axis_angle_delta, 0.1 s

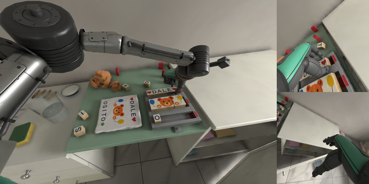R 353 -408 312, 0 0 -100, 100 0 0, 96, tips 15 -12 123, 21 106 124, 4 106 125, -13 107 122, -28 104 102. L 592 -33 37, 0 1 -100, -93 -37 -1, 14, tips 15 -27 124, 15 -66 126, 7 -45 63, -10 -42 56, -22 -42 51. Base. Head 15 28. Camera 214 23 373, 68 22 -70, 24 -97 -7

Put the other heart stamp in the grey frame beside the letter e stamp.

right position: 0.0 0.0 0.0
left position: 0.0 -0.1 0.1; gripper: 0.0; thumb: 0.0 -0.1 0.0; index: 0.0 0.0 0.1; middle: 0.0 0.0 0.0; ring: 0.0 0.1 0.0; little: 0.0 0.0 0.0
base: 0.0 0.0 0.0
